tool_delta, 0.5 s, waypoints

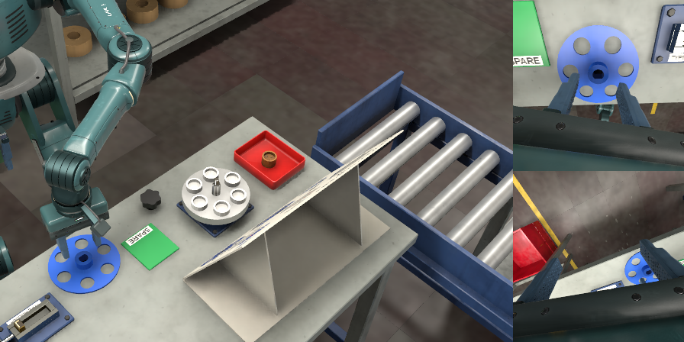R -450 980 865, 0 100 0, 83 0 56, 110. L -258 1088 793, 0 100 0, -85 -1 -52, 53. Base. Camera 1151, 5 73 68, 100 -7 0

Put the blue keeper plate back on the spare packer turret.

L499499544501499500495
